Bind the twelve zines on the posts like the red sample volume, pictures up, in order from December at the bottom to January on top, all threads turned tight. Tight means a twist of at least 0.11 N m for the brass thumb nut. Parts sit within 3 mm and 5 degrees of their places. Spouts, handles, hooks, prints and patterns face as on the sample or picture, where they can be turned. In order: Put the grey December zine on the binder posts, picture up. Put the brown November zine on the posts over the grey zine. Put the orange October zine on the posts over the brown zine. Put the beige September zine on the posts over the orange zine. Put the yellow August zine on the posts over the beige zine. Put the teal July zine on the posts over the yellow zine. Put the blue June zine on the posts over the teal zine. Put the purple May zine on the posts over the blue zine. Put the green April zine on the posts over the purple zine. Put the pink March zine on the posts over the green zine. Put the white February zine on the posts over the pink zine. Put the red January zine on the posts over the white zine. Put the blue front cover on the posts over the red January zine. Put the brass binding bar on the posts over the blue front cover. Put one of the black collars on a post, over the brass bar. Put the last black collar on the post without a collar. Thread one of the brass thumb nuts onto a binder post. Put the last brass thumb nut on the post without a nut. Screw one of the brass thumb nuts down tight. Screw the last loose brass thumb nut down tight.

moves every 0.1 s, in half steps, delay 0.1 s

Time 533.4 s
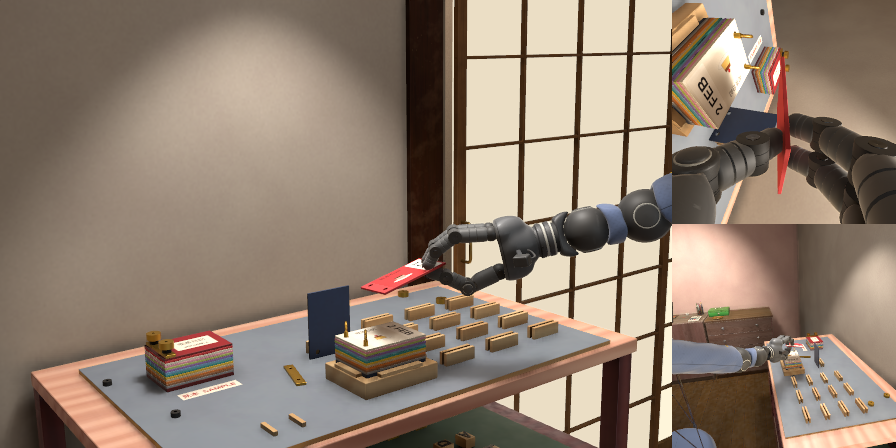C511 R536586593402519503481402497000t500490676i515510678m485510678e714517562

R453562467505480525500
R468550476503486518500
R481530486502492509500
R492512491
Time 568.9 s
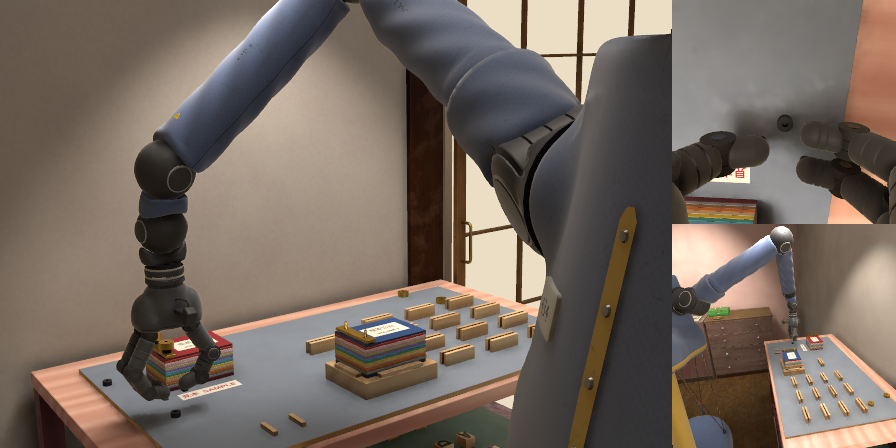C511 R431622554500600500418500443022t500477658i515521660m485521660e507458574

hold
hold
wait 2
R500498500
hold
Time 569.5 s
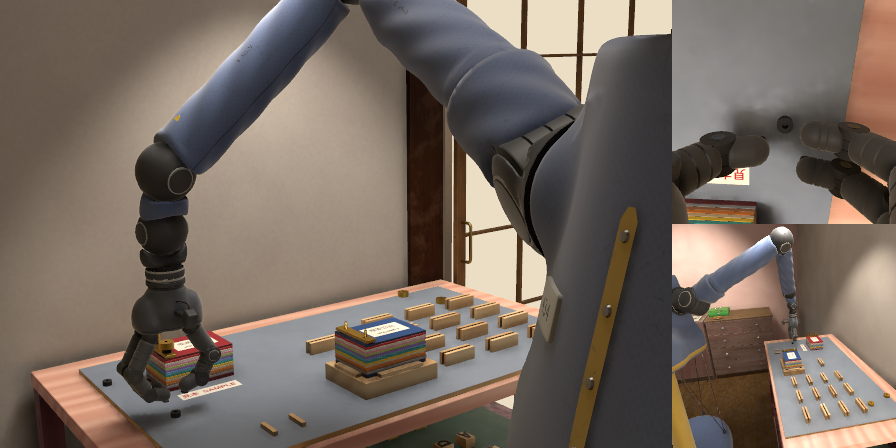C511 R430622554500600500418500443022t500477658i515521660m485521660e507458574

hold
hold
R503508497
R501520496
R501528496
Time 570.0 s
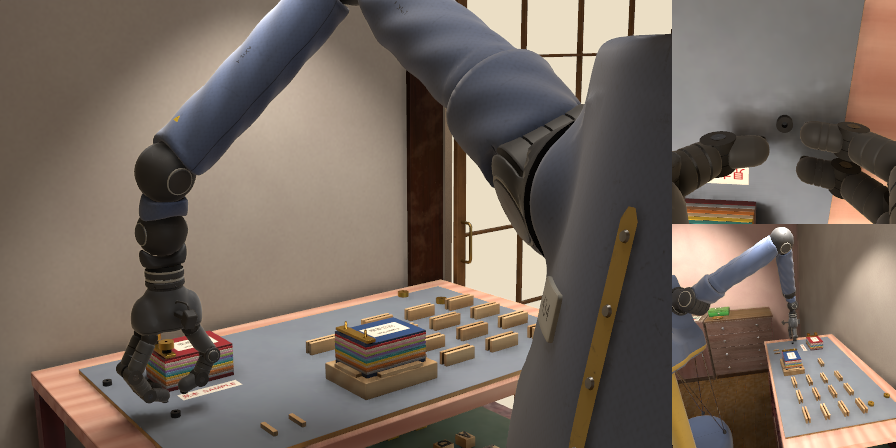C511 R430624554500600500418500443022t500477658i515521660m485521660e506459574

R501528496
R502524499
R502516499e487516502
hold
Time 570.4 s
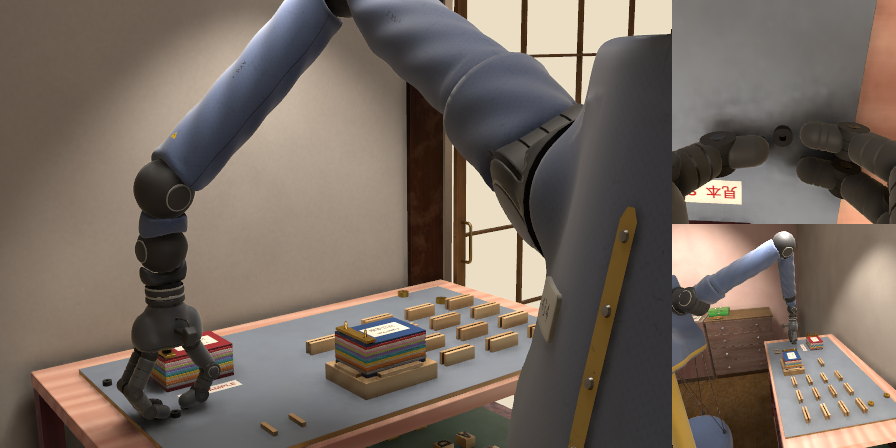C511 R430630554500600500418500443022t500477658i515521660m485521660e503463575

hold
R501500498
R501502498
hold
Rt500501501
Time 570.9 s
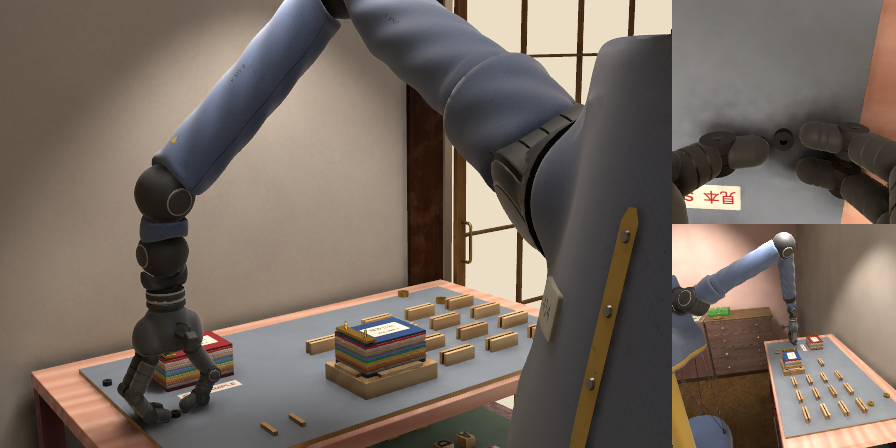C511 R430630554500600500418500443021t500477658i515521660m485521660e502463575

Ri500500501m500501501
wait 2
R502498499t500501501
R502496499t500504501i500496501m500497501
R501496498t500505500i500495500m500495500
R501496498i500495500
Rt500504500i500494500m500495500
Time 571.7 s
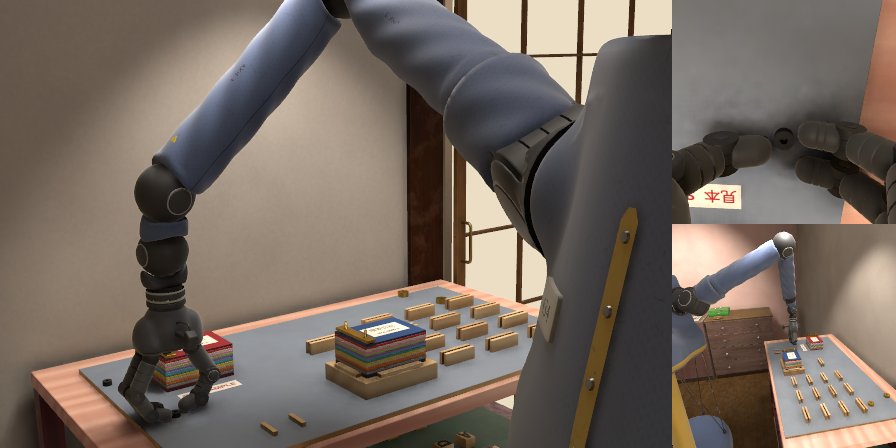C511 R430630554500600500418500443015t500481659i515518660m485518660e503463575

Rt500503500i500495500m500495500
Rt500503500i500495500m500495500
Rt500499500i500499500m500495500
Ri500500499m500495500
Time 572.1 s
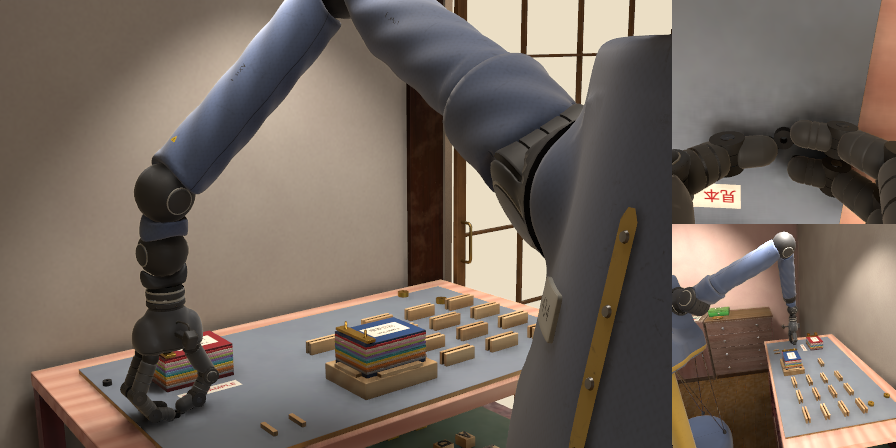C511 R430630554500600500418500443007t500483659i515514661m485512660e503463575

Rm500495500
Rt500503499i500497499m500500499
Rt500503499
hold
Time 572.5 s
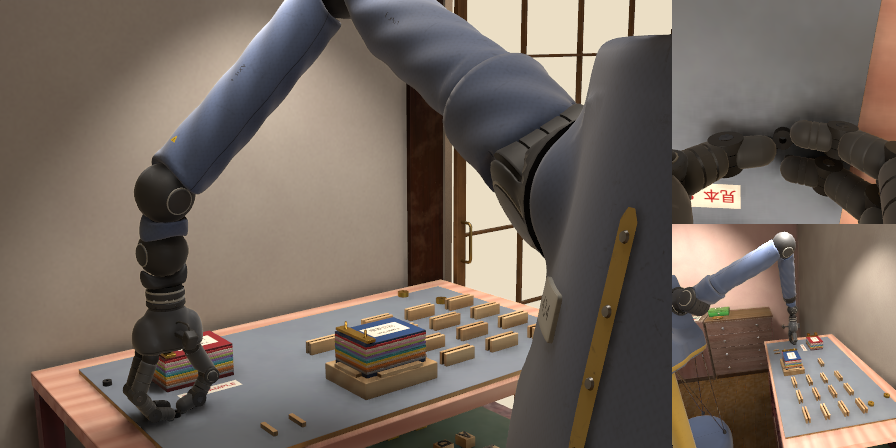C511 R430630554500600500418500443006t500483659i515513660m485509660e503463575

Ri500497499
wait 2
R502496499
R502494499
R503492497
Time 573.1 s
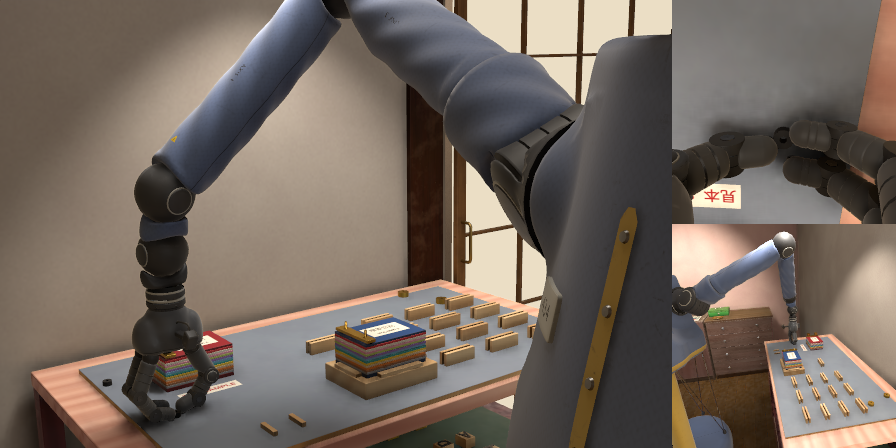C511 R430630554500600500418500443006t500483659i515513661m485510659e503463575

R503490497
R502488499502502501500
R501488498
R501490498500500500500
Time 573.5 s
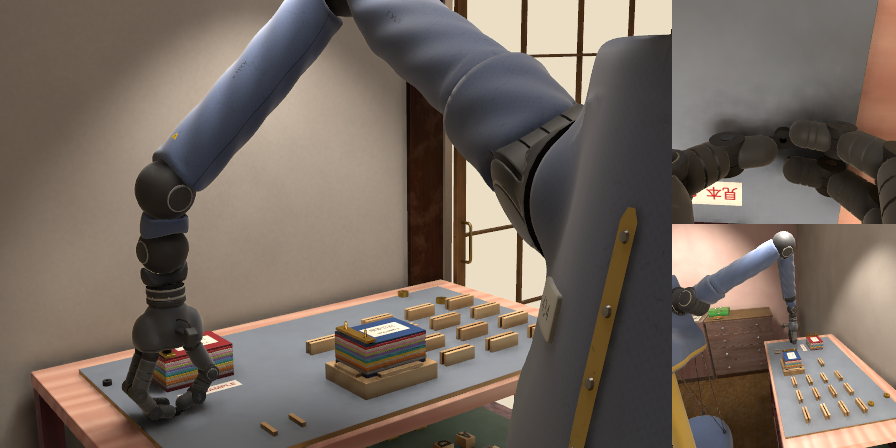C511 R430628554500600500418500443006t500483659i515513661m485510659e504461574

R502494499
hold
hold
R515490505
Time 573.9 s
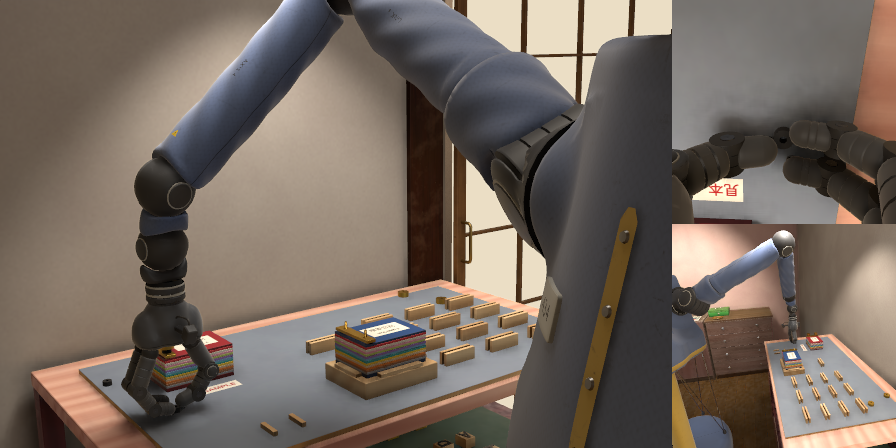C511 R430628554500600500418500443006t500483659i515513661m485510659e504461574

R531480514
R553468524e554482514
R569462533e566470509
R580458539e566452497
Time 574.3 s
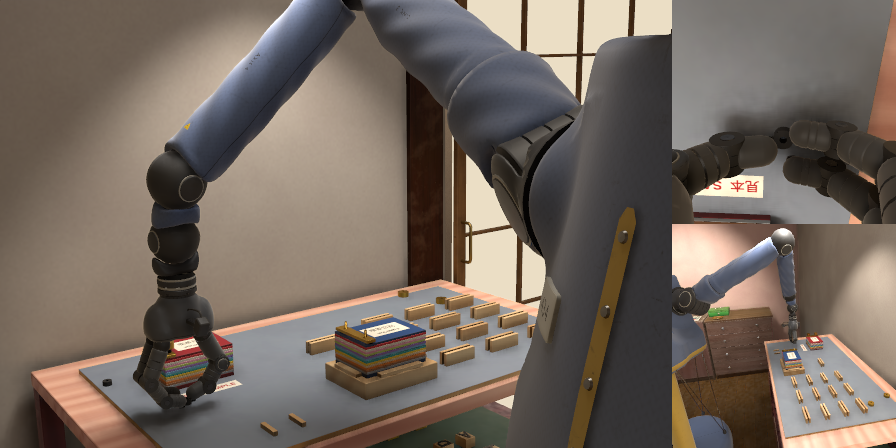C511 R438624558500600500418500443006t500483659i515513661m485510659e516457577

R584456540e569448491
R586454542e574452491
R585456544e578458492
R586456542e575458487
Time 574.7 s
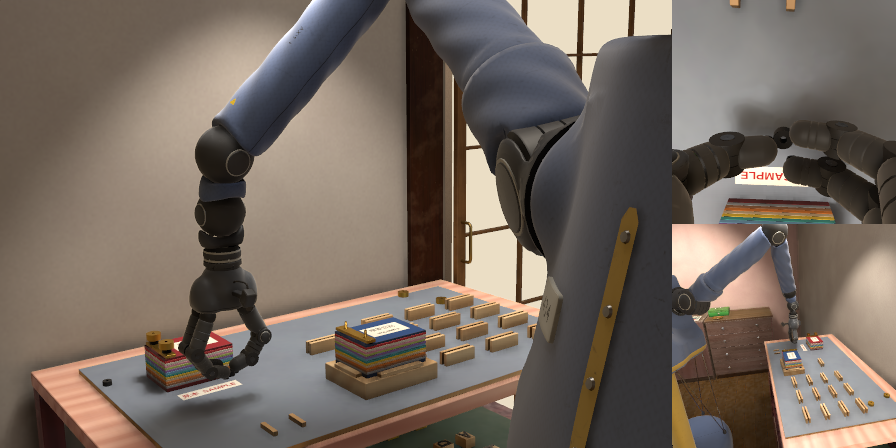C511 R455615566499600500418499443006t500483659i515513661m485510659e532445574

R587456543e572456482
R587454543e571456479
R586454542e568458474
R586456542e567460472
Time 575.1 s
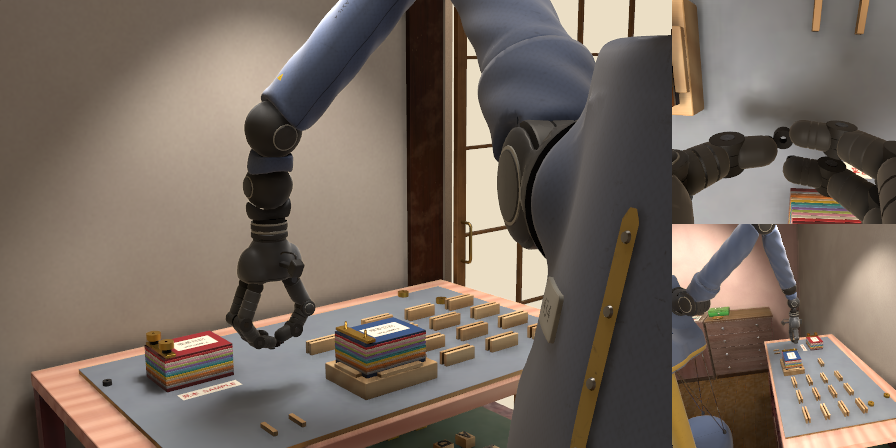C511 R474606576499600500418499443006t500483659i515513661m485510659e549435569

R586456542e563464471
R584462542e558468473
R578472538
R558492528e545504503
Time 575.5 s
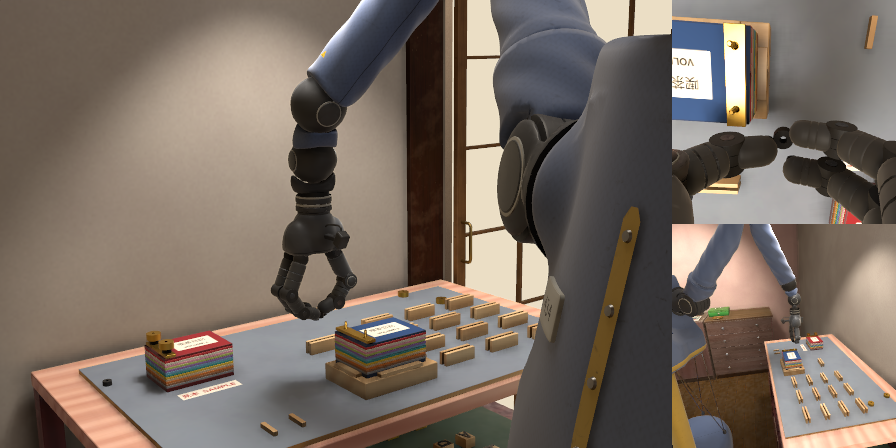C511 R491598585499600500418499443006t500483659i515513661m485510659e563427562

R535510517e527522521
R515514506
hold
hold
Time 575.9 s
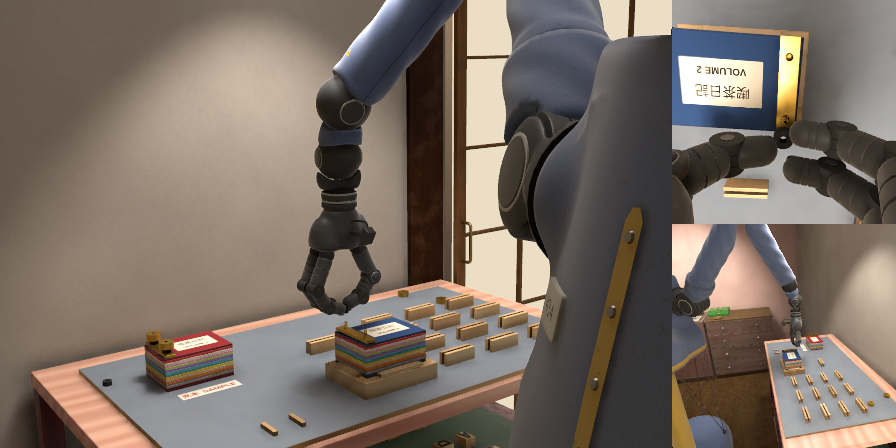C511 R498600588500600500418500443006t500483659i515513661m485510659e568429564

hold
hold
hold
R504504493
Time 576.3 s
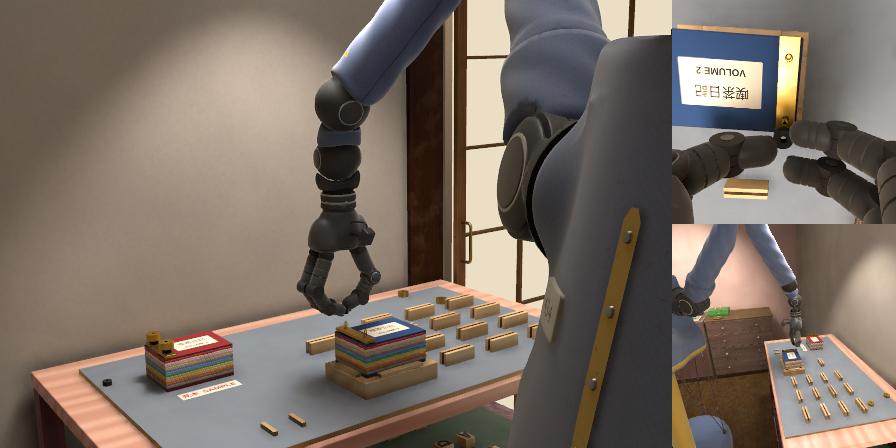C511 R498600588500600500418500443006t500483659i515513661m485510659e567429564

R508508488
R507510490
R504506495
R501506498
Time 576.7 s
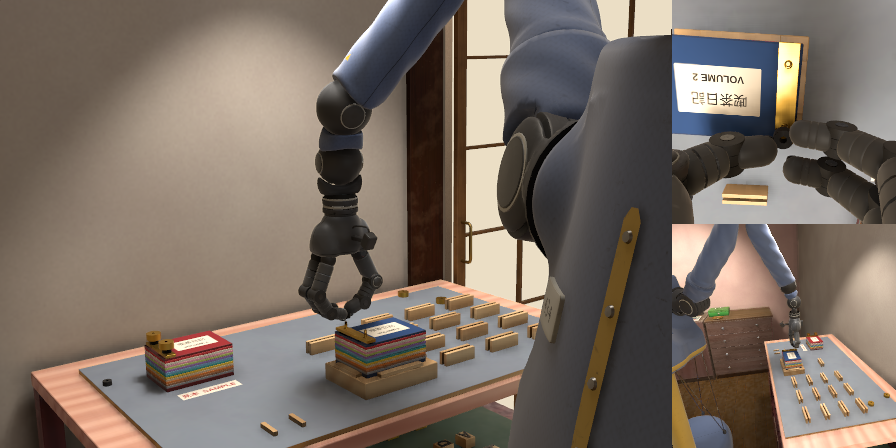C511 R498602586500600500418500443006t500483659i515513661m485510659e567430565

R501506498
R502506499
R502506499
R502506499
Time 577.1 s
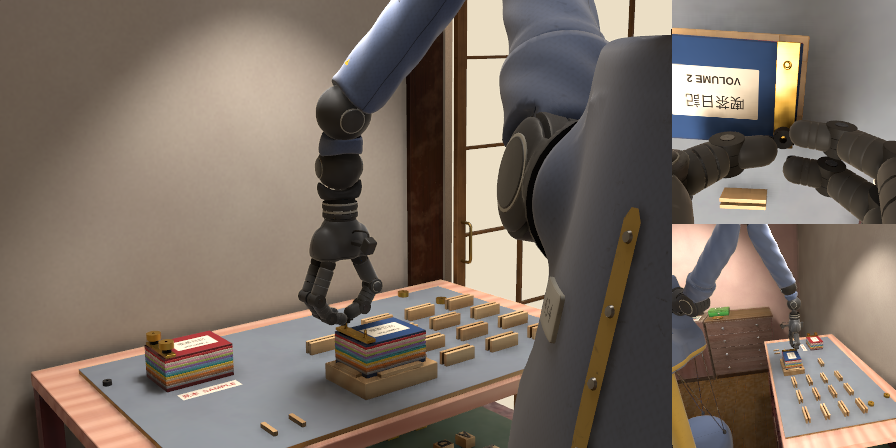C511 R498604586500600500418500443006t500483659i515513661m485510659e566432566

R502508499
R502506499
R501504498
hold
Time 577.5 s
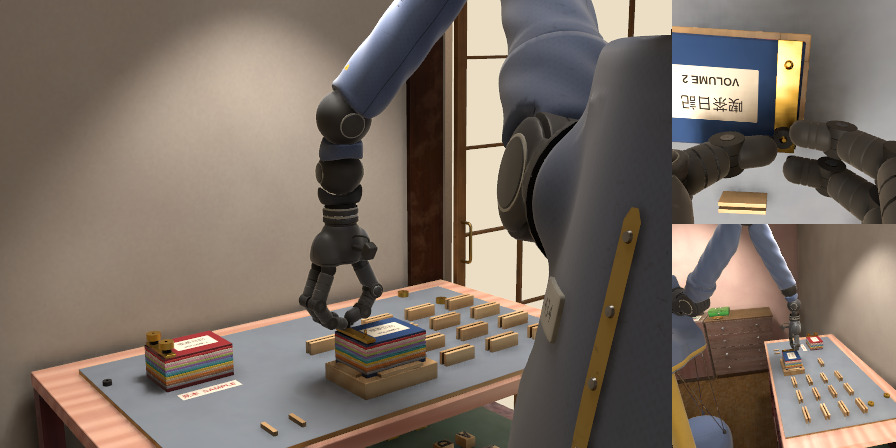C511 R498606587500600500418500443006t500483659i515513661m485510659e566433567

hold
hold
R502498499t500501500i500498499
Rt500499500i500499500
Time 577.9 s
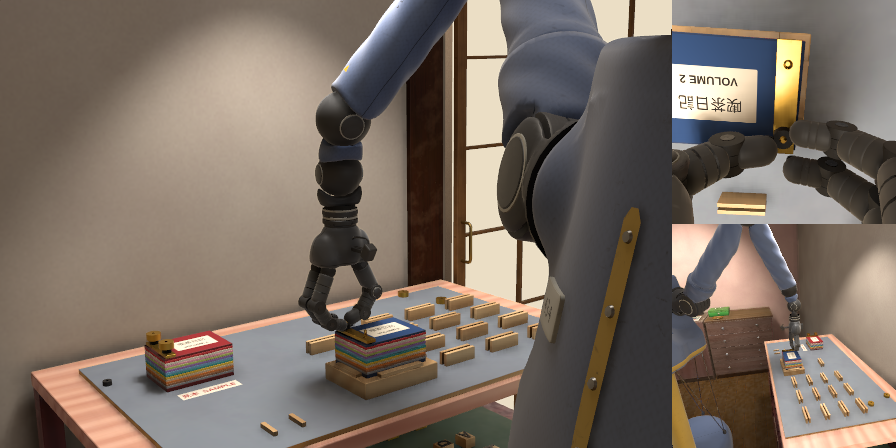C511 R498606587500600500418500443006t500483659i515513661m485510659e566433568

Rt500498500i500502500m500502500
R503496497t500499500i500501500m500501500
R503480497t500498500i500502500m500502500
R496464499t500497500i500504500m500504500
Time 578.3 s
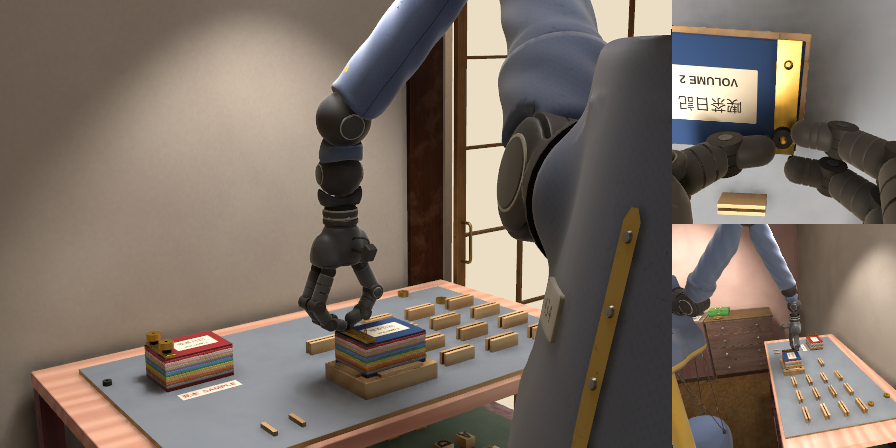C511 R498605587500600500418500443009t500482659i515515661m485511659e566432567

R467456499500506500500t500495500i500507500m500509501
R434462499500514500500i500506499e467502505
R410478500500520500500t500498499e446518519
R398496501500524500500m500503500e435534531
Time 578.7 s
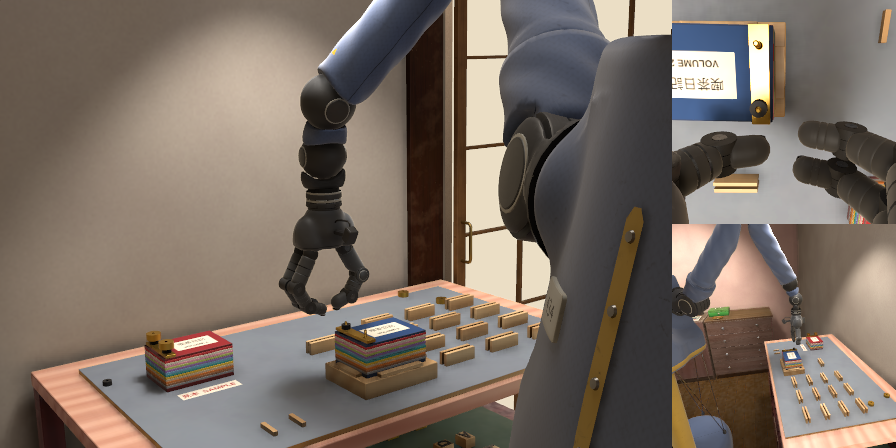C511 R486598587500600500413500450021t500477659i515521660m485520660e561431566

R394504500500526500500e431544536
R394502500500528500500e431546534
R396500498499530502500e432546532
R396500498501532502500e431548529
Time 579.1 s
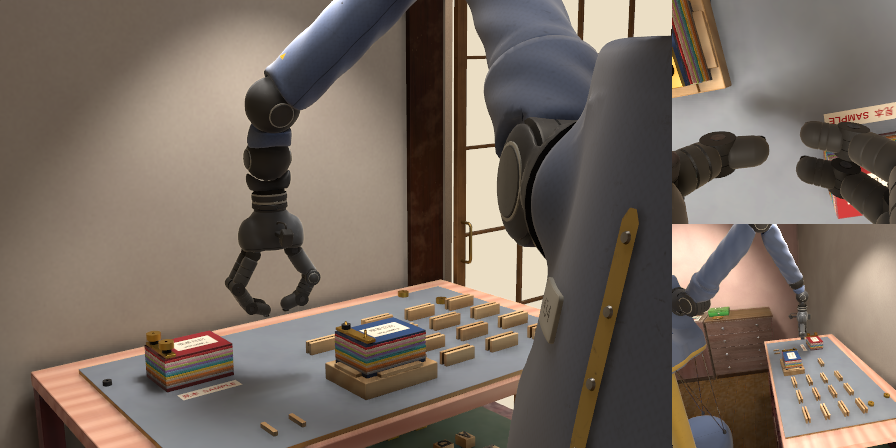C511 R461599587501600500404500472022t500477658i515521660m485521660e547439572

R396500498501534502500e427550526
R394502498501534502500e424550523
R394502500499534502500e421550518
R396502500499534502500e419548511
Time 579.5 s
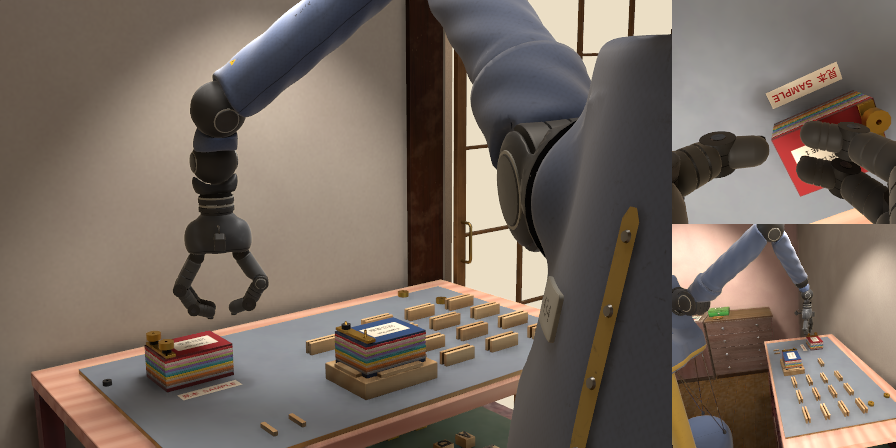C511 R441600588501600500400500494022t500477658i515521660m485521660e531448576

R396502500501534502500
R396500500502534501500
R396500500501532502500e411542492
R398502501499530502500e409538483
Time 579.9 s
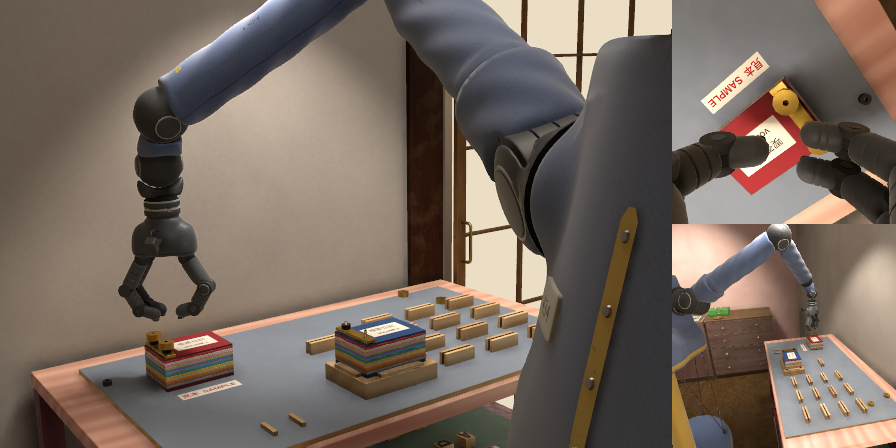C511 R418601588501600500402501519022t500477658i515521660m485521660e513456575

R402506500501528502500e410538481
R408516500501524502500e413544483
R429536500501520502500e426550488
R454554499501516502500e443554496
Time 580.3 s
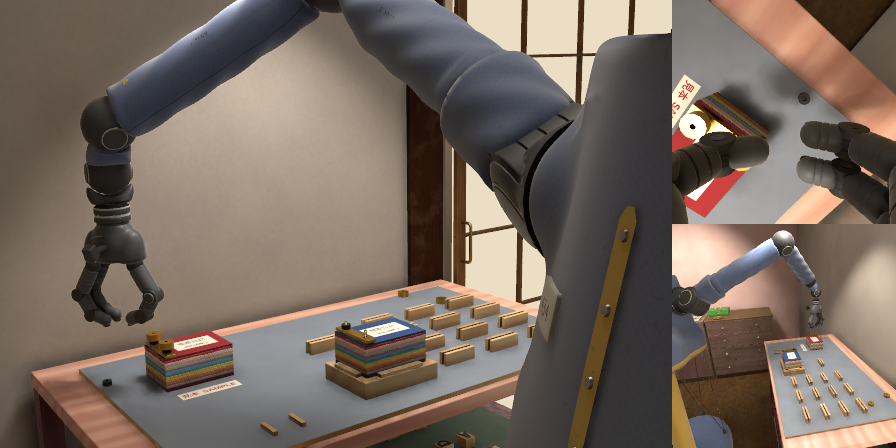C511 R399606588501600500407501536022t500477658i515521660m485521660e495463571

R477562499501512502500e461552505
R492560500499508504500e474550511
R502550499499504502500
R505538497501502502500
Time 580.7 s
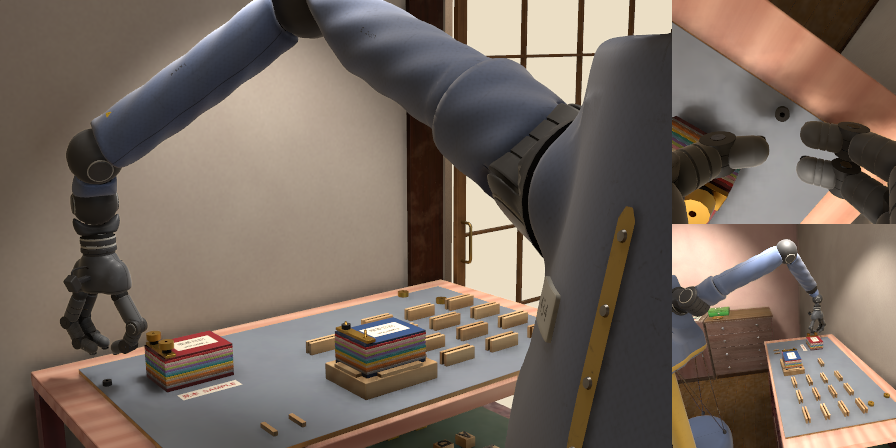C511 R395619589501600500409501543022t500477658i515521660m485521660e489471571

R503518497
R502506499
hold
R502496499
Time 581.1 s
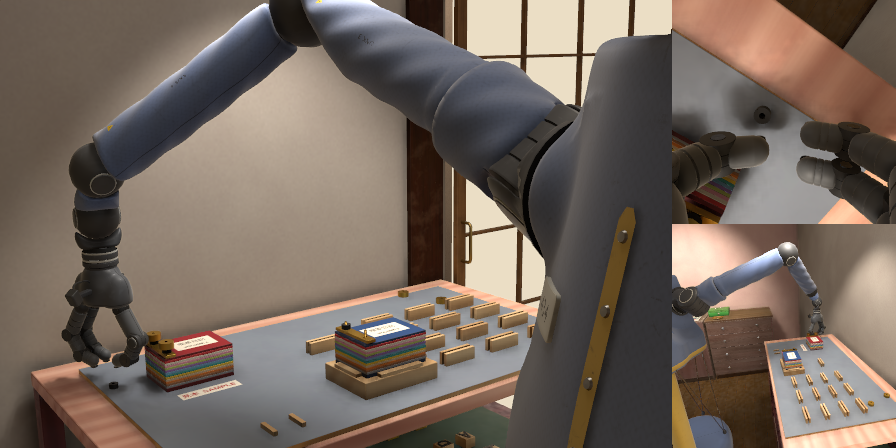C511 R395622588500600500410500543022t500477658i515521660m485521660e489473572

hold
hold
R502482499
R503468497
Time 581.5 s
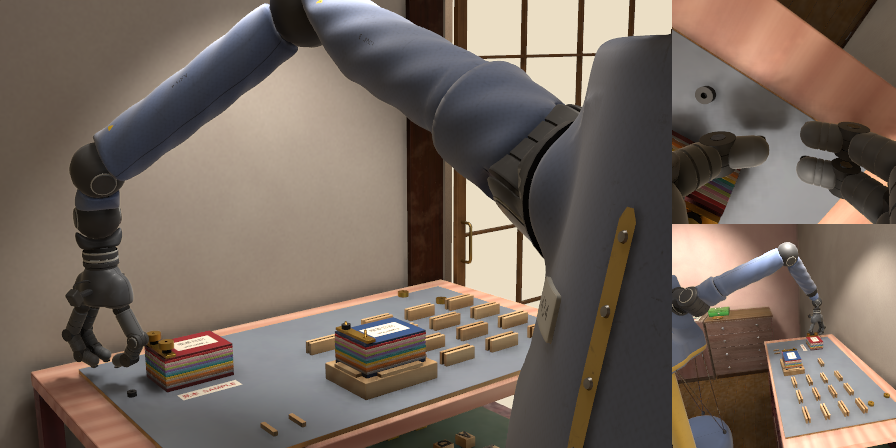C511 R395620589500600500410500543022t500477658i515521660m485521660e489473572

R515450484500498500500
R532446470500494500500
R545462455500490500500
R551492448500490500500
